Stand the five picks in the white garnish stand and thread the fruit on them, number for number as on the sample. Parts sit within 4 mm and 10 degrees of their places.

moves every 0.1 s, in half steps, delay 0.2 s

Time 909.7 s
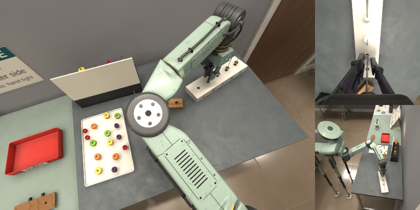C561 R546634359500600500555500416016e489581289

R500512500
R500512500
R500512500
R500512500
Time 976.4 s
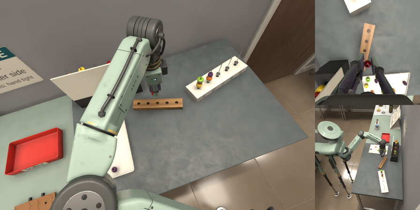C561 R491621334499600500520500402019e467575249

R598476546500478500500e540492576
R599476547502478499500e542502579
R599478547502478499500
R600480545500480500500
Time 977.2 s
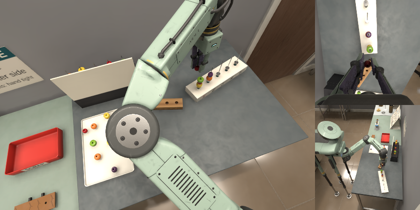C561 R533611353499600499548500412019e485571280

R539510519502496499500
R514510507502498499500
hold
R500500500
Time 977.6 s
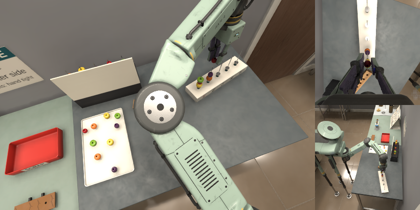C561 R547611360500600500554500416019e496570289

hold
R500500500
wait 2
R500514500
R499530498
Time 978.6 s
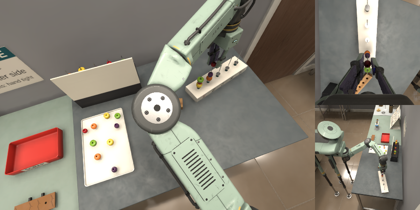C561 R547618360500600500555500416019e494573289

R500532500
R500524500
R500514500
hold
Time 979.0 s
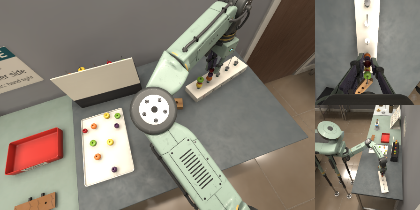C561 R547625360500600500555500416019e492576289

hold
R500500500500500500515
hold
hold
hold
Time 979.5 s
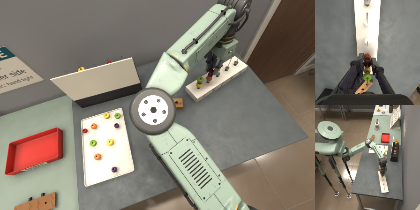C561 R547627360500600500555500416019e492577289

hold
hold
R500498500
R500484500
R495472497
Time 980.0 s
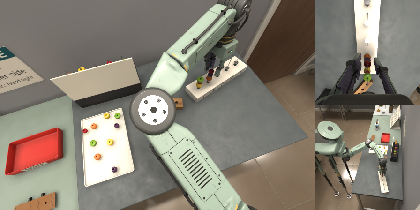C561 R547627360500600500555500416034e492577289

R472470485
R442480471e461486457
R416490458e444490440
R402500449e435500429
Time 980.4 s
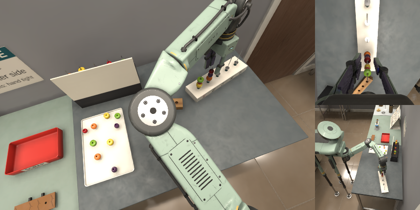C561 R545622359500600500555500416034e491575288

R400508445e437506425
R398510447
R402510449
R400514448e453516425
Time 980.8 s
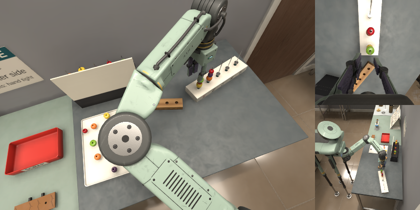C561 R526622349500600501555500416034e478575273

R396516446e458514421
R398516447e463516421
R401516447e467520426
R402516449e473520427
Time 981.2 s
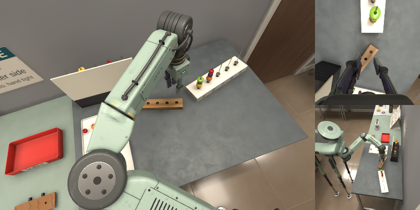C561 R505624338501600500555500416034e467578256

R400516448e477520428
R397518448e481520430
R398518447e485520435
R400518448e488522439
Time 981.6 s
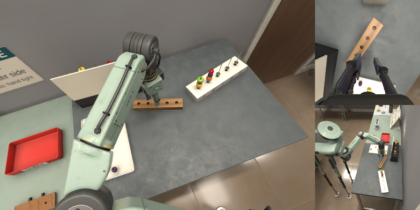C561 R484628327501600500555500416034e461583241

R402518449e492520444
R400518448e494520445
R398518447e496518451
R400518448e497520456
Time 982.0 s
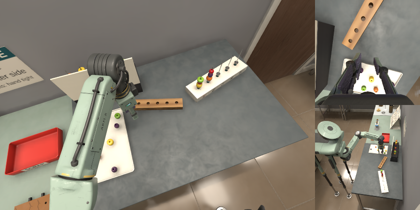C561 R463632316501600500555500416034e458587227

R398520447e498520463
R400520448e499518467
R402522449e500516472
R409520453e501512479
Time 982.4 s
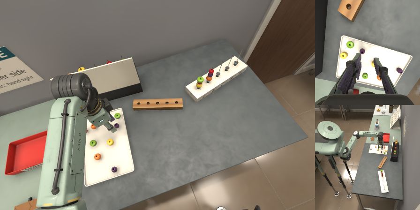C561 R442635305501600500555500416034e458592218

R435520466
R459518479
R482510491
hold
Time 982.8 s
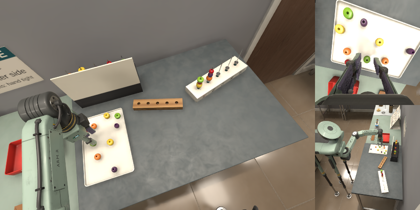C561 R423640295501600500555500416034e457595213

hold
hold
hold
R500510500
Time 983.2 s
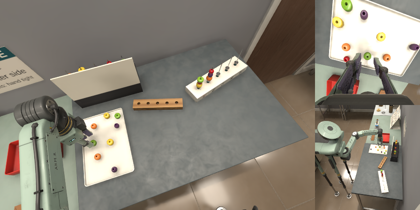C561 R421641294500600500555500416034e457596213

R500522500
R500534500
R500538500
R502534499e499510496
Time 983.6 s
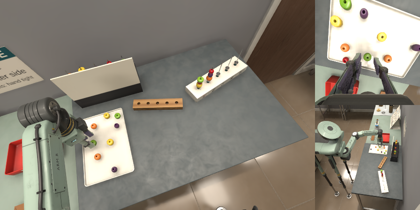C561 R421644294500600500555500416034e457597213

R500524500e501506494
R500512500
hold
hold
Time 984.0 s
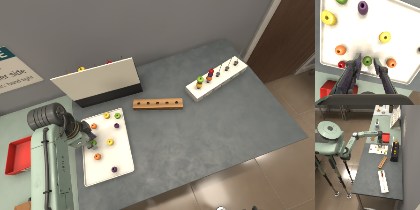C561 R421650294500600500555500416034e457600212

hold
R500500500500500500487
hold
hold
hold
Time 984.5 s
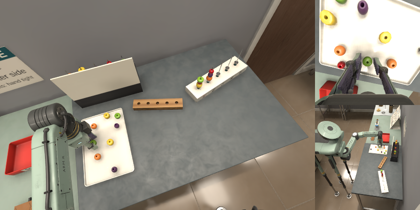C561 R421650294500600500555500416031e457600212

hold
hold
R500492500
R501482502
R514472507
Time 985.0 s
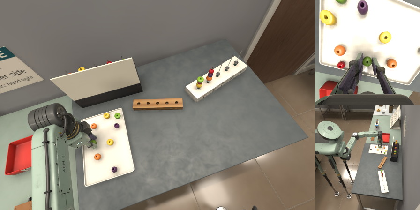C561 R421650294500600500555500416023e457600212

R534472519
R561470533e502480512
R580470543e503474516
R591468549
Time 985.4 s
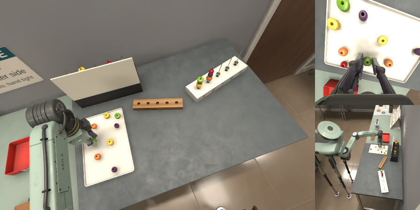C561 R424646296500600500555500416023e457598213

R595470551
R595472551e501480536
R596472550e503476541
R593472550e504476546
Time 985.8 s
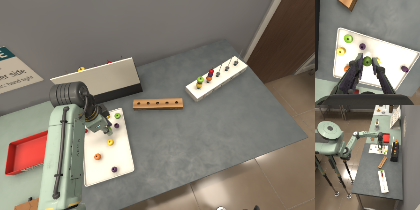C561 R442639305500600500555500416023e457594218

R593474550e505478550
R595472551e508476556
R595472551e510478559
R595472551e514476564
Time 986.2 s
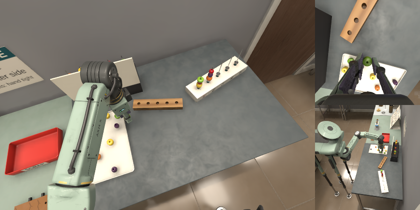C561 R462633316500600500555500416023e458588227

R595472551e517476564
R593474550e519476567
R595474551e525476570
R595474551e529476572
